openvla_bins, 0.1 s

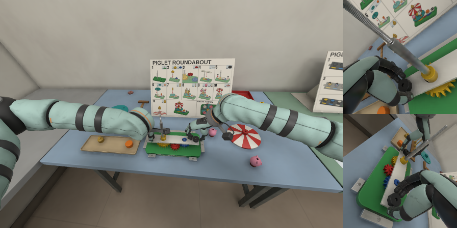R 102 100 505, 7 75 66, -94 -18 30, 29, tips 11 18 104, 20 60 105, 4 59 105. L -86 95 526, 6 75 66, 18 64 -75, 29, tips 13 -19 104, 20 -60 105, 5 -60 105. Base. Head 11 26. Camera 471, -5 -74 -67

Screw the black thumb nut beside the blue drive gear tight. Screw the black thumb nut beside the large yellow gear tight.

128 128 128 128 123 124 94 128 128 128 128 128 128 128 128 128 128 128 128 128 123 124 94 128 128 128 128 128 128 128 128 128 128 128 128 128 128
